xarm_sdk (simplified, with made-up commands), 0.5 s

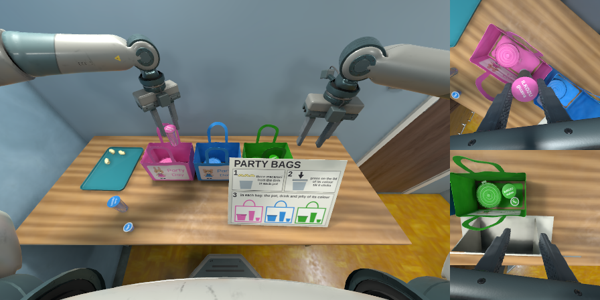R 498 -292 289, 1 0 -100, -14 -99 0, 54. L 577 213 277, -1 0 -100, 70 -71 -1, 46. Base. Head 0 49. Camera 135 0 663, 66 0 -75, 0 -100 0
right.set_servo_cartesian([497.6, -292.1, 289.1, 179.9, -0.5, -7.9])
right.set_gripper_position(358)
left.set_servo_cartesian([577.1, 213.5, 277.5, -179.4, 0.2, 44.4])
left.set_gripper_position(304)
base.move(0.0, 0.0, 0.0)
head.move(0.1, 48.6)

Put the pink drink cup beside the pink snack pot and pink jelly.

right.set_servo_cartesian([497.0, -292.2, 289.1, 179.9, -0.5, -7.9])
left.set_servo_cartesian([579.7, 211.2, 258.3, -179.8, 0.2, 45.3])
left.set_gripper_position(272)
base.move(0.2, 0.0, 0.0)
